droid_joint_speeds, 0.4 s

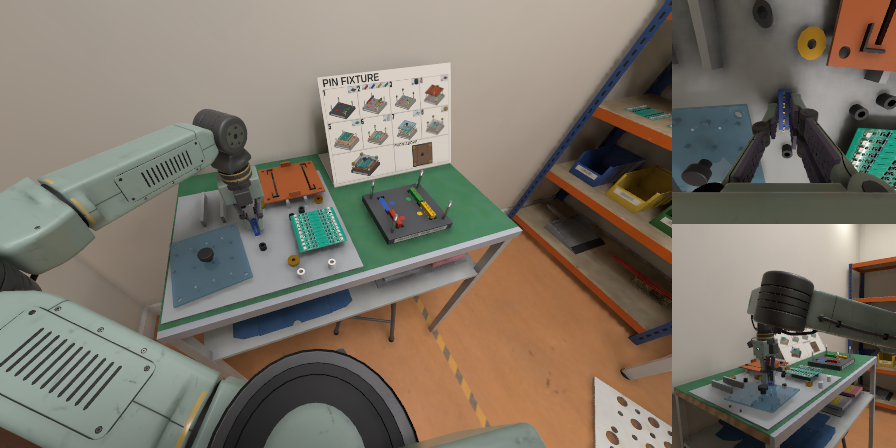R joints -67 106 90 106 74 85 -49, 696 108 30, 0 0 -100, 19 -98 0, 13. Torso joints 555. Base. Camera 233 -15 502, 66 -13 -74, -19 -98 0

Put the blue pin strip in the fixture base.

[0.00, 0.02, -0.03, -0.01, -0.03, 0.02, 0.00, 1.00, 0.000, 0.000, 0.000, 0.000]
